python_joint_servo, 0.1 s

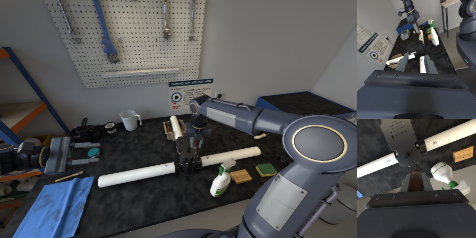R joints -6 15 10 95 -23 75 -143, 433 -194 280, 1 0 -100, -27 -96 0, 27. L joints 56 10 35 100 46 86 36, 403 210 374, 14 -94 -30, -88 3 -48, 42. Torso joints 577. Base. Camera 54 -18 745, 78 -18 -60, -23 -97 0
right.servo_j([-0.096, 0.264, 0.167, 1.664, -0.401, 1.318, -2.494])
right.gripper.move(0.027)
left.servo_j([0.975, 0.171, 0.614, 1.744, 0.803, 1.509, 0.632])
left.gripper.move(0.042)
torso.move(0.577)
base.move(0.000, 0.000, 0.000)

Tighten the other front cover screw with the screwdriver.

right.servo_j([-0.144, 0.271, 0.095, 1.686, -0.388, 1.290, -1.977])
right.gripper.move(0.000)
left.servo_j([0.974, 0.170, 0.615, 1.741, 0.803, 1.511, 0.637])
torso.move(0.576)
